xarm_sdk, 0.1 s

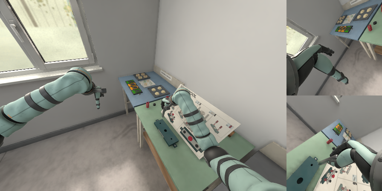R 554 -231 983, 1 0 -100, 97 25 1, 9, tips 13 29 104, 17 49 105, 4 50 105. L 541 153 1114, 0 0 -100, -100 0 0, 81, tips 13 10 103, 18 -89 104, 3 -90 105. Base. Camera 114 -13 1455, 78 -13 -61, -15 -99 1
right.set_servo_cartesian([554.0, -230.9, 983.0, 179.2, 0.1, 104.2])
right.set_gripper_position(92)
right.move_thumb(12.9, 28.6, 104.0)
right.move_index(17.4, 49.4, 104.9)
right.move_middle(3.9, 50.5, 104.8)
left.set_servo_cartesian([540.8, 153.3, 1113.8, 179.9, 0.0, -90.0])
left.set_gripper_position(850)
left.move_thumb(12.7, 10.3, 103.3)
left.move_index(17.8, -89.0, 104.3)
left.move_middle(3.4, -89.5, 105.2)
base.move(0.0, 0.0, 0.0)

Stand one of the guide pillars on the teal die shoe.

right.set_servo_cartesian([556.1, -222.3, 943.6, 179.0, 0.7, 105.5])
right.set_gripper_position(0)
right.move_thumb(13.8, 39.2, 100.6)
right.move_index(17.6, 42.3, 102.3)
right.move_middle(3.7, 46.5, 103.0)
left.set_servo_cartesian([540.6, 153.3, 1113.8, 179.9, 0.0, -90.0])
base.move(-0.1, -0.1, 0.0)
